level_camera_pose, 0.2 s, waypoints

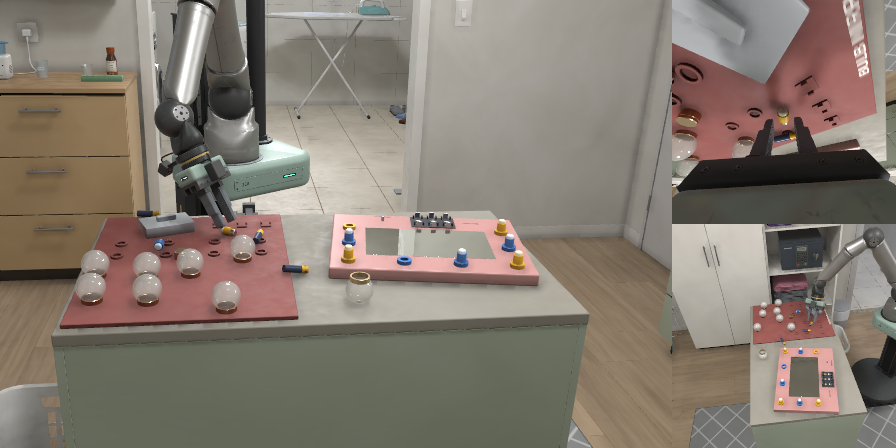R -212 519 1389, 45 87 -20, 42 -1 91, 29. Base. Camera 563, 1 35 94, 100 -3 0
R447630597545587480542499591029 B500500500

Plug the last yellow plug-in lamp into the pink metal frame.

R447634597545587480542499591029
